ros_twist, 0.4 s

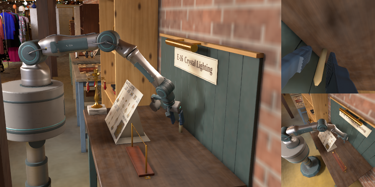R 711 -330 90, 43 28 -86, -52 85 1, 36. Base. Camera -264 -1781 681, 45 86 -24, 89 -46 0

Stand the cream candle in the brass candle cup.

twist: {linear: {x: -0.010, y: 0.012, z: -0.018}, angular: {x: 0.00, y: 0.00, z: -0.03}}
gripper: {position: 0.036}
cmd_vel: {linear: {x: 0.000, y: 0.000}, angular: {z: 0.000}}
